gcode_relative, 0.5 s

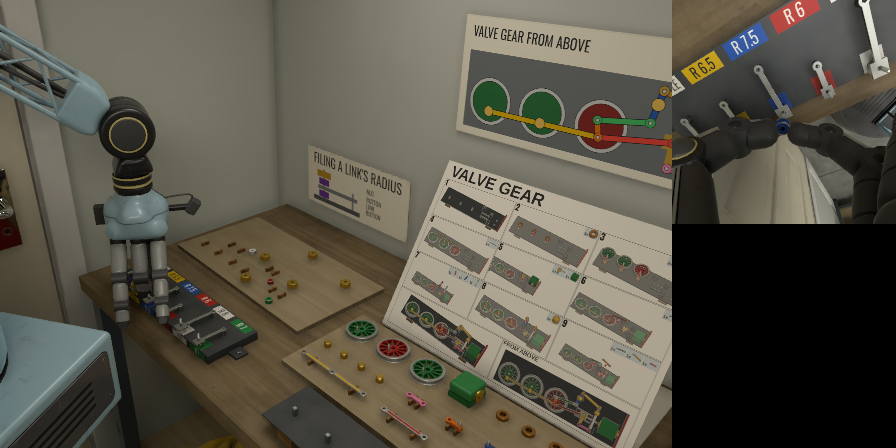R 569 111 60, 0 0 -100, -88 -47 0, 7, tips 0 -17 158, 30 112 167, 0 13 160, -30 106 170. Base. Camera -212 -430 612, 87 23 -44, 26 -97 1

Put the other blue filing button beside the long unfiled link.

G91 G1 X-0.8 Y-0.4 Z-8.7 A0.0 B0.0 C0.0 S0.0
